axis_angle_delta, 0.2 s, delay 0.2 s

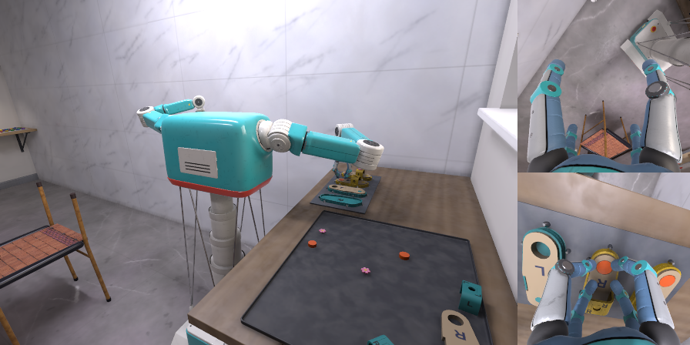R 401 -425 50, 0 0 -100, 85 -52 0, 33, tips 0 -23 123, 23 0 123, 0 23 123, -23 0 123. L 340 376 187, 0 0 -100, 0 -100 0, 126, tips 0 73 123, 73 0 123, 0 -73 123, -73 0 123. Base. Camera -852 -707 509, 81 48 -33, 50 -87 -5

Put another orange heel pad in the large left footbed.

right position: -4.1 -2.7 2.8; rotation: -0.05 -0.15 0.99 1.8; gripper: 5.8; thumb: 0.0 -1.2 0.0; index: 1.3 0.0 0.0; middle: 0.0 1.3 0.0; ring: -1.3 0.0 0.0
left position: 0.0 0.0 0.0
base: 0.0 0.0 0.0
